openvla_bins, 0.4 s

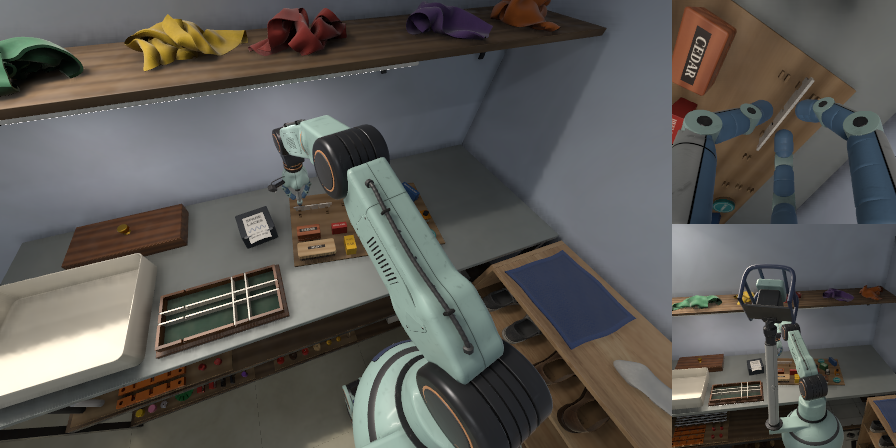R -137 -96 886, -2 57 82, -23 -80 55, 23, tips 0 -20 146, 17 10 146, -17 10 146. Base. Head -18 53. Camera 765, 0 -60 -80

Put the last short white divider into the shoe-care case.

137 107 144 128 135 137 42 128 128 128 128 128 128 128 128 128 128 128 128 128 128
